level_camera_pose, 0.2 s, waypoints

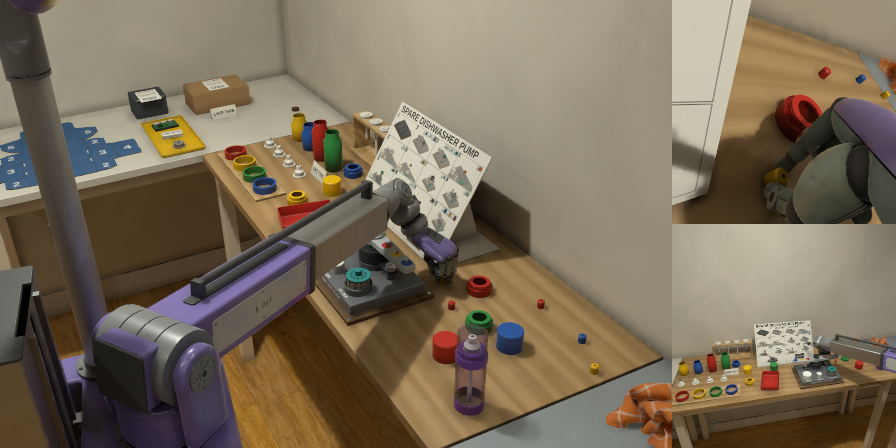R 200 997 1460, 0 100 0, 91 0 -42, 0, tips 15 41 121, 15 66 122, 6 35 82, -8 29 71, -16 30 61. Base. Camera 1856, -2 50 87, 100 5 0
R550749615500600500591500458000t500500500i500500500m500500500r500500500l500500500 B500500500

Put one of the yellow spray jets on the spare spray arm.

R550745615500600500591500458000t501510496i501492499m500499496r500499496l501500499
